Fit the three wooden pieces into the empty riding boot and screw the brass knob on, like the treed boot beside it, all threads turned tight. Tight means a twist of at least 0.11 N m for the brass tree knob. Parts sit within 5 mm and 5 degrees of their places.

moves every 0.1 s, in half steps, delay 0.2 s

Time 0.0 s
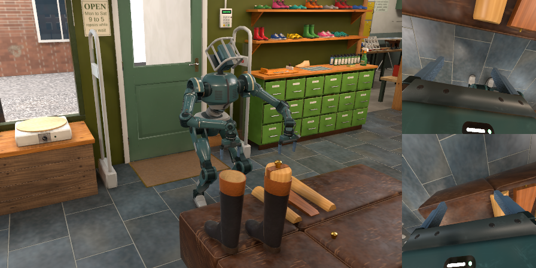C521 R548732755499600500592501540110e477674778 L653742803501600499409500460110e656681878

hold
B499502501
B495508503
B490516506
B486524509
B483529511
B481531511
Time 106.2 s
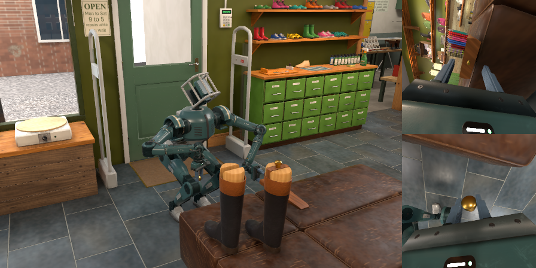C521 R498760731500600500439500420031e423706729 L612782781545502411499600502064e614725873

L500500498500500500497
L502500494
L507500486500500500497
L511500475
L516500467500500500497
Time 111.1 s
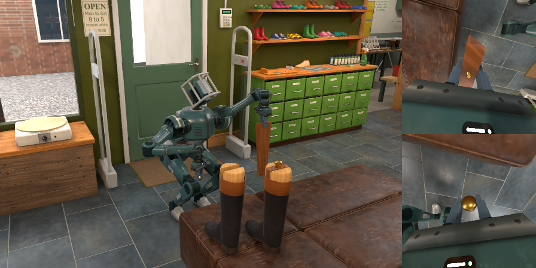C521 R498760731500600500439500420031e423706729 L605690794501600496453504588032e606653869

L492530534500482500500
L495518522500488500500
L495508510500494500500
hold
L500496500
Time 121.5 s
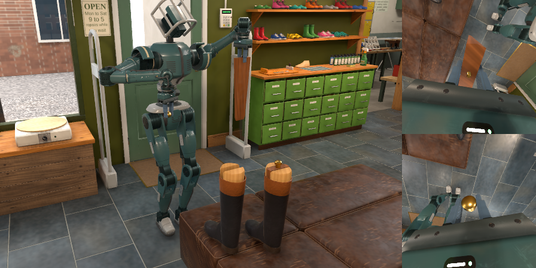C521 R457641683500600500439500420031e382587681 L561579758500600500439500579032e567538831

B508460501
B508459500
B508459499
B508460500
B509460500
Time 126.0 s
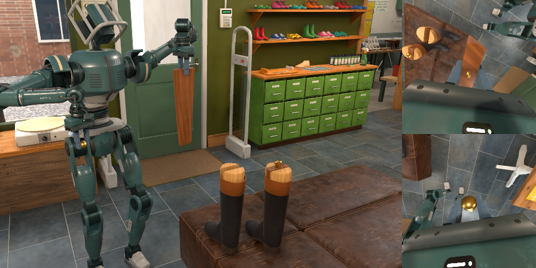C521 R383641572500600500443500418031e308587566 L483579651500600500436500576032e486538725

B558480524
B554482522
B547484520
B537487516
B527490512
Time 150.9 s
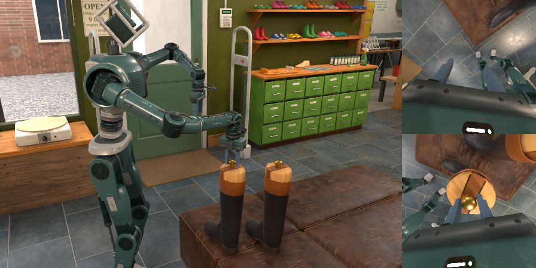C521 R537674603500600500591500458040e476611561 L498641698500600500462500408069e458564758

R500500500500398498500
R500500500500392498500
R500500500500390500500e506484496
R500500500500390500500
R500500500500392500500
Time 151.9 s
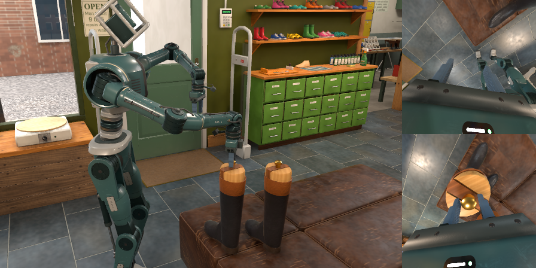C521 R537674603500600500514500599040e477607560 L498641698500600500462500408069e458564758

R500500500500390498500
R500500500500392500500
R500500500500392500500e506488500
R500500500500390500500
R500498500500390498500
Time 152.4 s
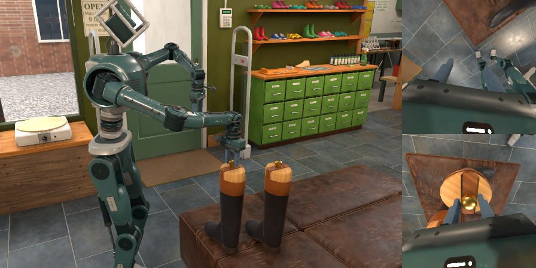C521 R537674603499600501423499563040e478605559 L498641698500600500462500408069e458564758

R500500500500390498500
R500500500500390498500e504490500
R500500500498392500500
R500500500498392500500
R500500500500390500500
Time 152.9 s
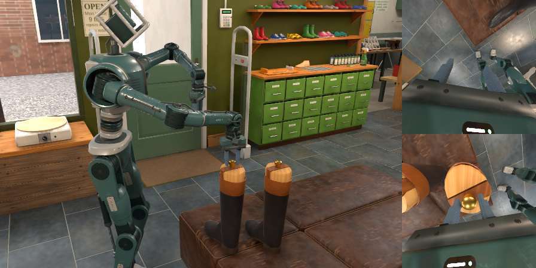C521 R537674603500600500406500466040e479602559 L498641698500600500462500408069e458564758

R500500500500390498500
R500500500500390498500e502488496
R500500500500390500500
R502500500500400500486
R500500500500440500500
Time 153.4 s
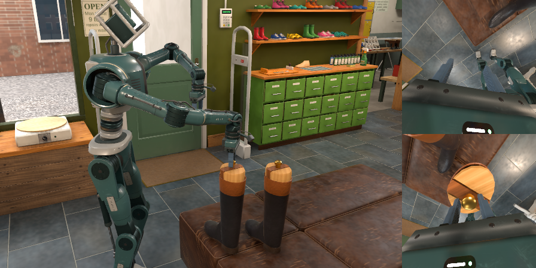C521 R537674603500600500482500402040e480600559 L498641698500600500462500408069e458564758

R500500500500490500500
R500500500500544500500
R500500500500584500500
R500500500500604500492e498500498
R500500500500610500500
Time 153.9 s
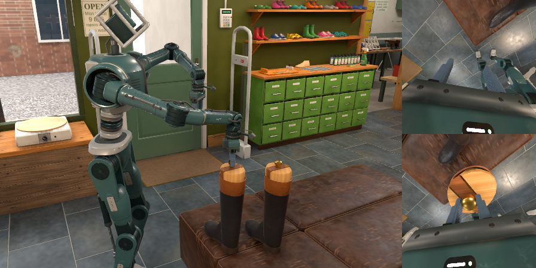C521 R538674603500600500495500400031e480600559 L498641698500600500462500408069e458564758

R500500500500610500500
R500500502502610500500
R500500502502610502500
R500500502502610502500e498502500
R500500500500612500500
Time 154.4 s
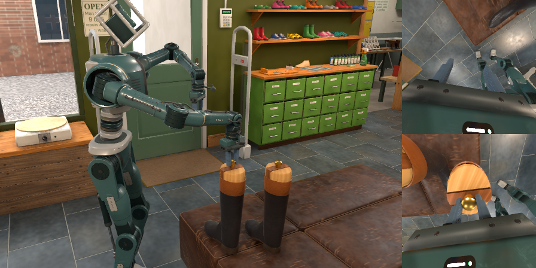C521 R537674603500600500412500453031e479602559 L498641698500600500462500408069e458564758

R500500500500612500500
R500500500502610500500
R500500500502610500500e498504498
R500500500502610502500
R500500500502612502500
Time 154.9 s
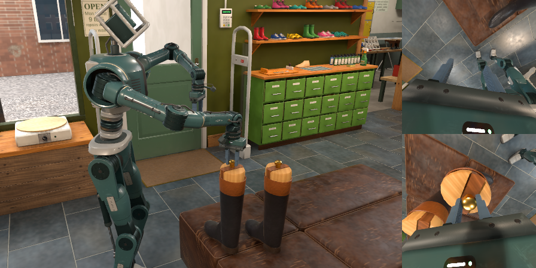C521 R537674603500600500415500552031e478604559 L498641698500600500462500408069e458564758

R500500502502612502500
R500500502502610500500
R500500502502610500500e498504500
R500500502502610500500
R500500502502610500500
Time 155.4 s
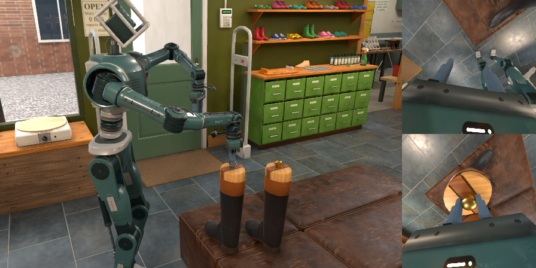C521 R537674603500600500502500600031e478606560 L498641698500600500462500408069e458564758

R500500500502612500500
R500500500502612500500e498508500
R502500500502610500500
R502500500502610500500
R500500500502612500500
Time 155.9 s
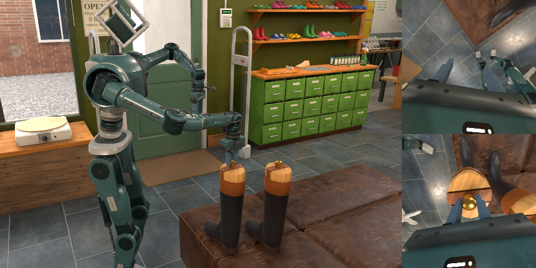C521 R537674603499600499588501548031e477608561 L498641698500600500462500408069e458563758

R500500500502610500500e496510500
R500500500500602500500
R500500500500564500500
R500500500500524500500
hold
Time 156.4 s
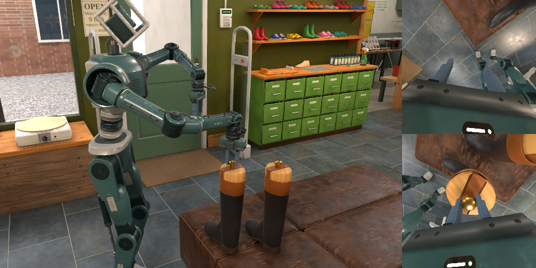C521 R538674603499600500589501454031e476611561 L498641698500600500462500408069e458564758

hold
R500500500500496500510
R500500500500486500509
R500500500500452498500
R500500500500416498500
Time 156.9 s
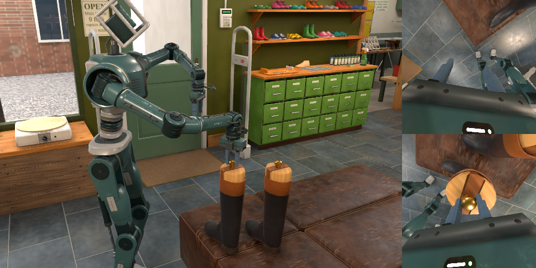C521 R538674603499600500588501452037e476611562 L498641698500600500462500408069e458564758

R498500500500398500500e506484494
R500500500500392500500
R502500500500390500500
R500500500500388500500
R500498500500388498500
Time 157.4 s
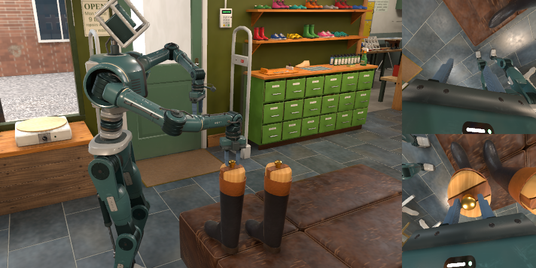C521 R538674603500600500594500534040e477609560 L498641698500600500462500408069e458564758

R500500500500390498500e504486496
R500500500500390500500
R500500500500390500500
R500500502500390500500
R500500500500390498500
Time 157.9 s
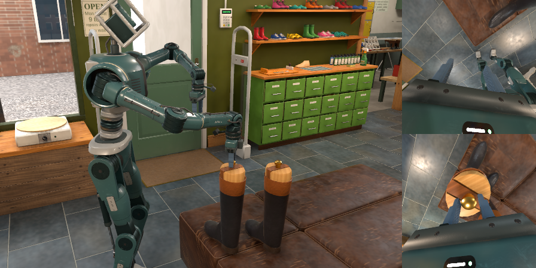C521 R537674603500600500518500598040e478606560 L498641698500600500462500408069e458563758

R500500500500388498500e504488496
R500500500498388500500
R500498500498390500500
R500500500500390500500
R500500500500390500500
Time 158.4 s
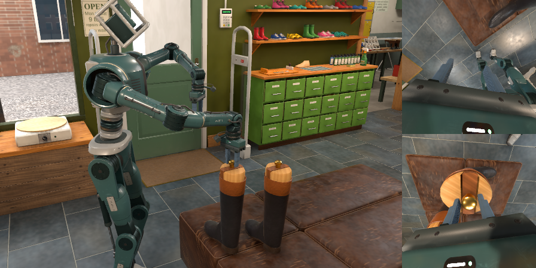C521 R538674603500600500424500565040e478604560 L498641698500600500462500408069e458564758

R500500500500390498500e504488498
R500500500500388498500
R500500500500388500500
R500500500500390500500
R500500500500390500500
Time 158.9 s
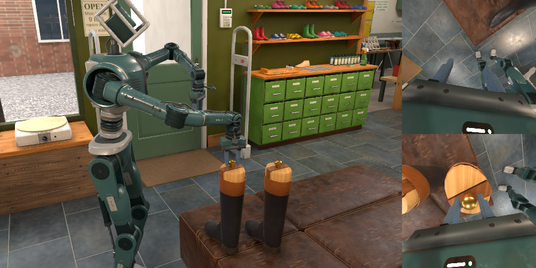C521 R537674603500600500406500467040e479602559 L498641698500600500462500408069e458563758

R500500500500390498500e504490498
R500500500500390498500
R500500500500390500500
R500500500500398500486
R500500500500438500500
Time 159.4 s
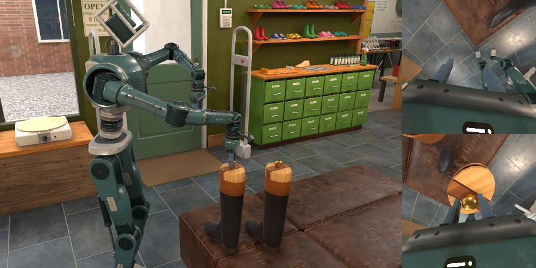C521 R537674603500600500481500402040e480600559 L498641698500600500462500408069e458564758

R500500500500488500500
R500500500500544500500
R500500500500584500500e500498498
R500500500500604500492
R500500500500610500500
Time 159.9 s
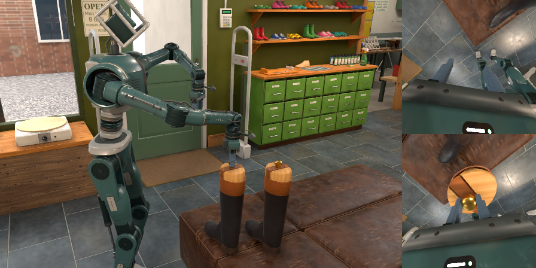C521 R537674603500600500495500400031e479601559 L498641698500600500462500408069e458563758

R500500500500610500500
R500500500500610502500e500500502
R500500500502612502500
R500500500502612500500
R500500500500610500500
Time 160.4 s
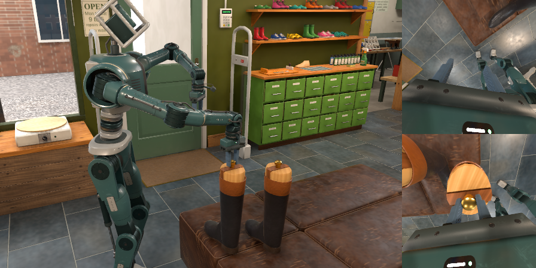C521 R538674603500600500412500453031e479601559 L498641698500600500462500408069e458564758

R500500502500610502500
R500500502502612502500
R500500500502612500500e500504500
R500500500502610500500
R500500500502610502500
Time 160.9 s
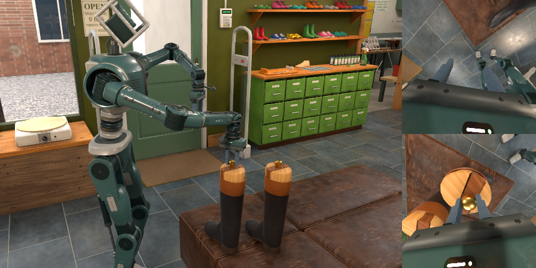C521 R538674603500600500415500553031e479604560 L498641698500600500462500408069e458564758

R500500502502610502500
R500500502502610500500e498504500
R500500502502610500500
R500500500502612500500
R500500500502612500500
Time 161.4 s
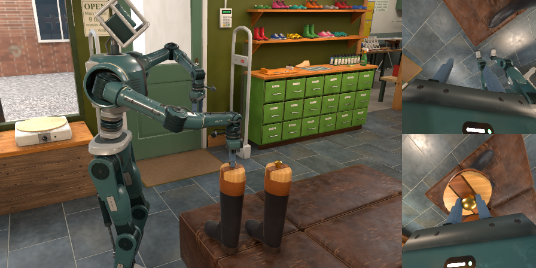C521 R537674603500600499502501600031e478605560 L498641698500600500462500408069e458563758

R500500500502610500500
R500500502502610500500e496506498
R500500502502610500500
R502500500502612500500
R502500500502612500500
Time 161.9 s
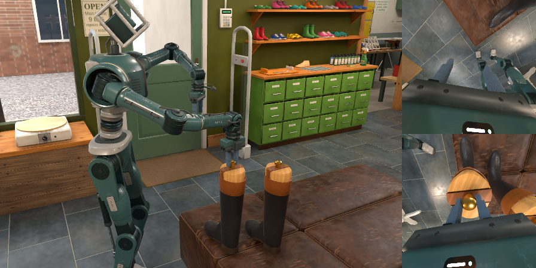C521 R537674603499600499588501548031e477608561 L498641698500600500462500408069e458563758

R500500500500610500500e496508500
R500500500500602500500
R500500500500564500500
R500500500500524498500
hold
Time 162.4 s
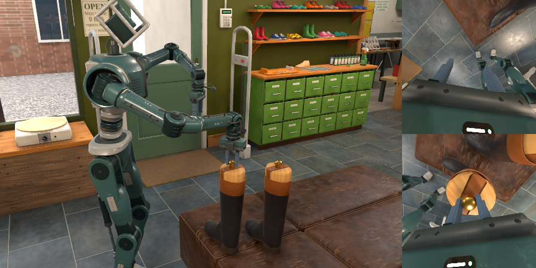C521 R537674603499600500589501454031e476611561 L498641698500600500462500408069e458564758

hold
R500500500500496500510
R500500500500486500509
R500500500500452498500
R500500500500416498500
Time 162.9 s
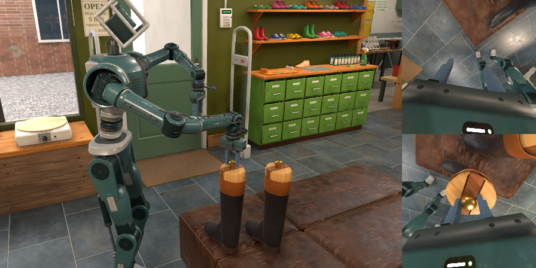C521 R537674603499600500588501452040e476611561 L498641698500600500462500408069e458564758

R500500500500398500500e504486496
R500500498500392500500
R502500498500390500500
R500500500500390500500
R500498502500388498500e504486496
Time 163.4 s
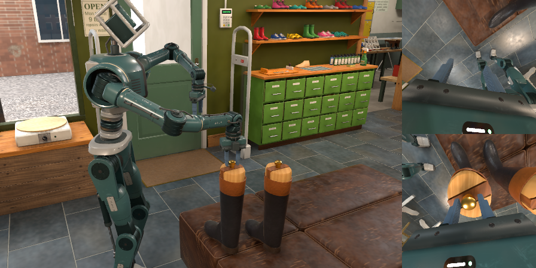C521 R537674603500600500594500534040e477609560 L498641698500600500462500408069e458564758

R500500500500388498500
R500500500500390500500
R500500500500390500500
R500500502500390500500
R500500500500390500500e506486498
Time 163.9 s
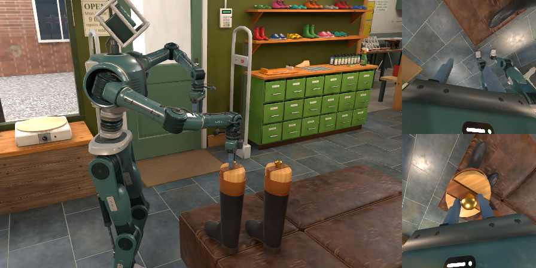C521 R537674603500600500518500598040e478606560 L498641698500600500462500408069e458563758

R500500500500388498500
R500500500500388498500
R500500500500390500500
R500500500500390500500
R500500500500390498500e506488500
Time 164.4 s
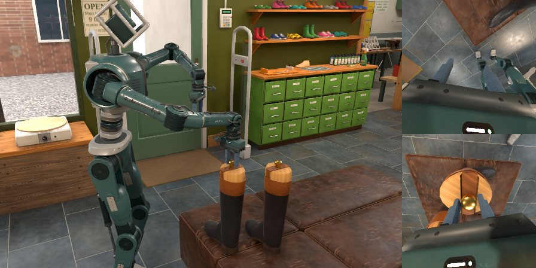C521 R537674603500600501424499565040e478604559 L498641698500600500462500408069e458564758

R500500500500390498500
R500498500498390500500
R500500500498390500500
R500500500500388498500
R500500500500388498500e504490498
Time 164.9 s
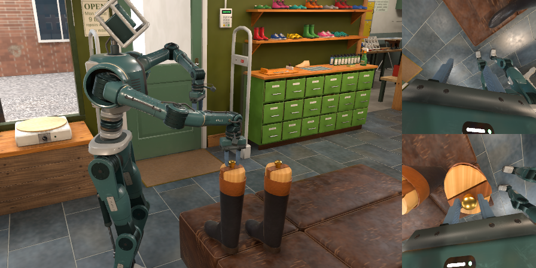C521 R537674603499600500405499468040e479602560 L498641698500600500462500408069e458564758

R500500500500390500500
R500500500500390500500
R500500500500390500500
R500500500500398500486
R500500500500438500500
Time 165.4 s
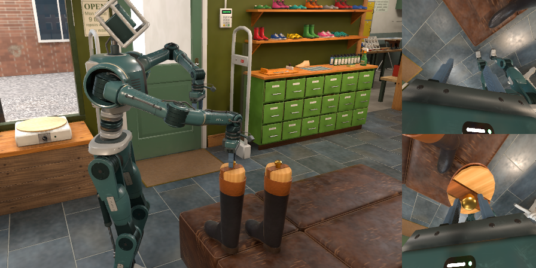C521 R537674603500600500481500402040e480601559 L498641698500600500462500408069e458564758

R500500500500488500500
R500500500500544500500e500496498
R500500500500586500500
R500500500500604500492
R500500500500608500500
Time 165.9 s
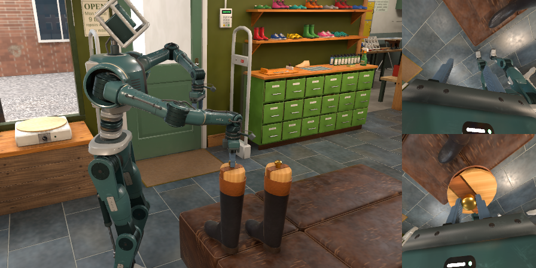C521 R537674603499600500495500400031e480600560 L498641698500600500462500408069e458564758

R500500500500610500500e500502500
R500500500500610500500
R500500500500610500500
R500500500502612500500
R500500500502612500500e500502500
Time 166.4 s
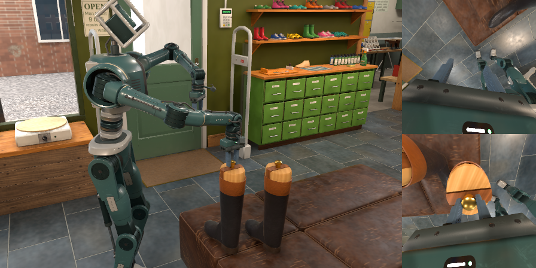C521 R537674603500600500412500452031e479602559 L498641698500600500462500408069e458564758

R502500502500610500500
R502500502500610500500
R500500500502610500500
R500500500502610500500
R500500500502612500500e498504498
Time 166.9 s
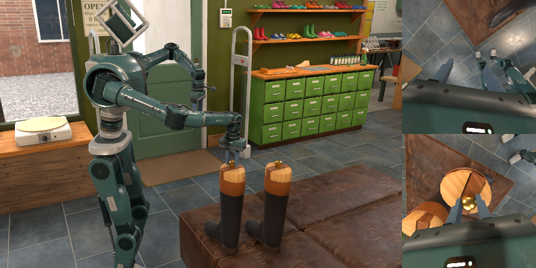C521 R537675603500600500415500552031e479603560 L498641698500600500462500408069e458563758

R500500502502612500500
R500500500502610502500
R500500500502610502500
R500500502502610500500e498506500
R500500502502610500500
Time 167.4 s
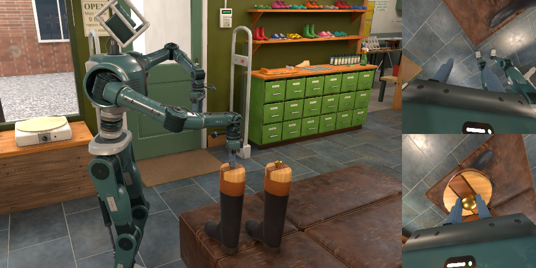C521 R538675603500600500502500600031e478606560 L498641698500600500462500408069e458564758

R500500502502610500500
R500500500502610500500
R500500500502612500500e496508500
R502500500502612500500
R502500500502610500500
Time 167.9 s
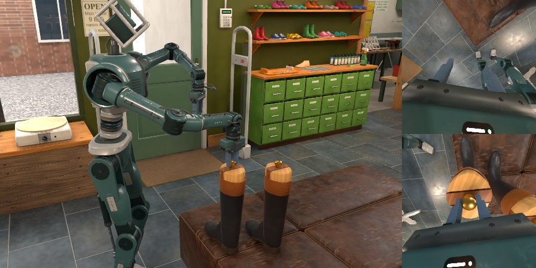C521 R537675603499600500587501549031e477608561 L498641698500600500462500408069e458564758

R500500500500610500500
R500500500500602500500e496508500
R500500500500564500500
R500500500500524500500
hold
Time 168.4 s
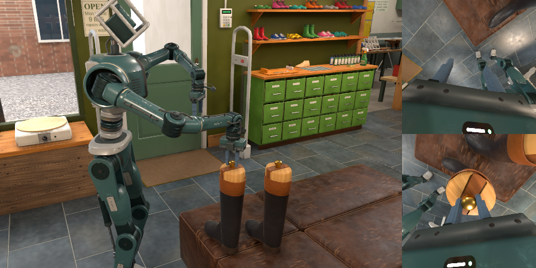C521 R537675603499600500589501455031e476611561 L498641698500600500462500408069e458564758

hold
R500500500500496500510
R500500500500488500509
R500500500500456498500
R500500500500422498500
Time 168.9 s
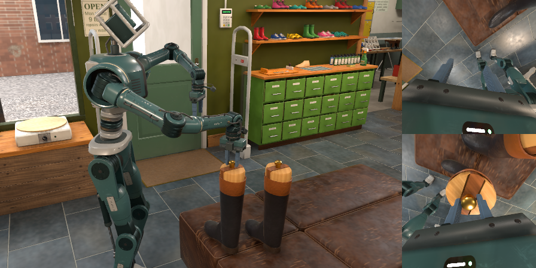C521 R537675603499600500588501453039e476611561 L498641698500600500462500408069e458564758

R500500500500404500500
R500500500500398500500e506486496
R500500500500396500500
R500500498500396500500
R500500500500396500500
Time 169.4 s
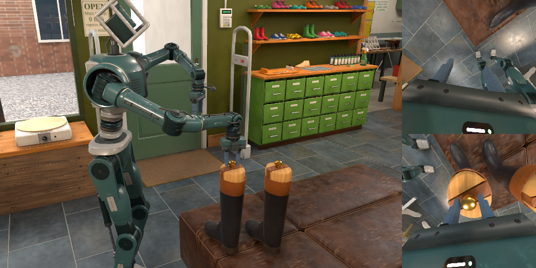C521 R537675603500600500596500529040e477609561 L498641698500600500462500408069e458564758

R500500500500396500500
R500500500500398500500e504486498
R500500500500398498500
R500498500500396498500
R500500500500396500500
